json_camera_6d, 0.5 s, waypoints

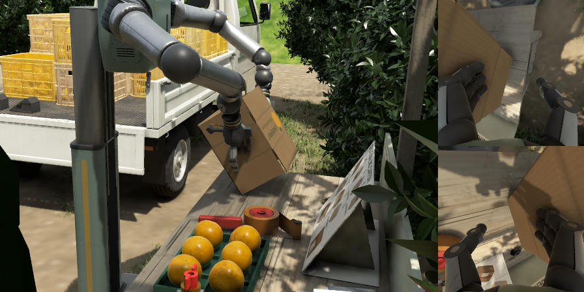R 68 40 1730, 16 76 63, 24 -65 72, 88, tips 0 -54 145, 23 51 147, 0 52 147, -23 52 147. L 169 -56 2099, -8 98 -16, 27 17 95, 90, tips 0 55 145, 23 -53 146, 0 -53 146, -23 -52 147. Base. Camera 683, 3 -96 -28
{"right": {"position": [0.068, 0.040, 1.730], "rotation": [-0.959, -0.034, 0.282, 0.236, -0.649, 0.723], "gripper": 0.088, "thumb": [0.000, -0.054, 0.145], "index": [0.023, 0.051, 0.147], "middle": [0.000, 0.052, 0.147], "ring": [-0.023, 0.052, 0.147]}, "left": {"position": [0.169, -0.056, 2.099], "rotation": [-0.958, -0.030, 0.284, 0.275, 0.174, 0.946], "gripper": 0.090, "thumb": [0.000, 0.055, 0.145], "index": [0.023, -0.053, 0.146], "middle": [0.000, -0.053, 0.146], "ring": [-0.023, -0.052, 0.147]}, "base": [0.000, 0.000, 0.000]}

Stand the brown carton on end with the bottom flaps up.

{"right": {"position": [0.066, 0.058, 1.737], "rotation": [-0.859, -0.485, 0.161, 0.455, -0.581, 0.675], "gripper": 0.097, "thumb": [0.000, -0.055, 0.145], "index": [0.023, 0.060, 0.146], "middle": [0.000, 0.060, 0.146], "ring": [-0.023, 0.060, 0.146]}, "left": {"position": [0.173, -0.043, 2.094], "rotation": [-0.859, -0.490, 0.151, 0.105, 0.120, 0.987], "gripper": 0.098, "thumb": [0.000, 0.055, 0.144], "index": [0.023, -0.060, 0.145], "middle": [0.000, -0.060, 0.146], "ring": [-0.023, -0.060, 0.146]}, "base": [0.000, 0.000, 0.000]}
